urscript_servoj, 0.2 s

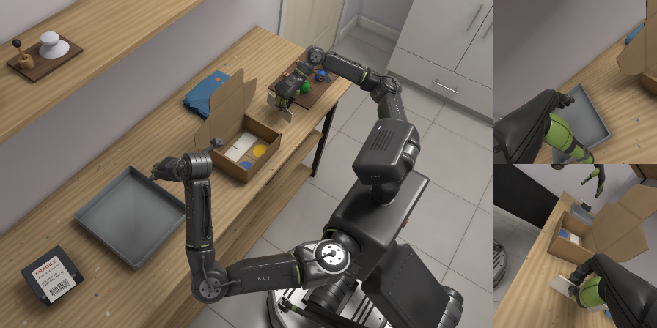R joints 79 60 -62 88 116 -79 -46, 489 -257 873, 1 12 -99, 27 96 12, 0, tips 15 40 123, 23 53 125, 7 53 125, -10 40 59, -21 39 54. L joints 90 51 -47 97 69 -105 35, 513 289 1007, 0 0 -100, -100 0 0, 96, tips 15 12 123, 21 -106 124, 4 -106 125, -13 -107 122, -28 -104 102. Torso joints 230. Base. Camera -9 693 2015, 33 -47 -82, -80 -61 3
servoj([1.3808, 1.0515, -1.0789, 1.5364, 2.0318, -1.3755, -0.8087]) # right
rq_move(255) # right
set_thumb([0.015, 0.040, 0.123]) # right
set_index([0.023, 0.053, 0.125]) # right
set_middle([0.007, 0.053, 0.125]) # right
set_ring([-0.010, 0.040, 0.059]) # right
set_little([-0.021, 0.039, 0.054]) # right
servoj([1.5784, 0.8834, -0.8276, 1.6974, 1.2029, -1.8240, 0.6194]) # left
rq_move(0) # left
set_thumb([0.015, 0.012, 0.123]) # left
set_index([0.021, -0.106, 0.124]) # left
set_middle([0.004, -0.106, 0.125]) # left
set_ring([-0.013, -0.107, 0.122]) # left
set_little([-0.028, -0.104, 0.102]) # left
set_torso([0.230])
set_base([0.000, 0.000, 0.0000])

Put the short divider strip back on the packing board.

servoj([1.3853, 1.0503, -1.0767, 1.5322, 2.0330, -1.3827, -0.8075]) # right
set_thumb([0.018, 0.055, 0.117]) # right
set_index([0.021, 0.043, 0.121]) # right
set_middle([0.006, 0.044, 0.120]) # right
set_ring([-0.010, 0.041, 0.057]) # right
set_little([-0.021, 0.040, 0.052]) # right
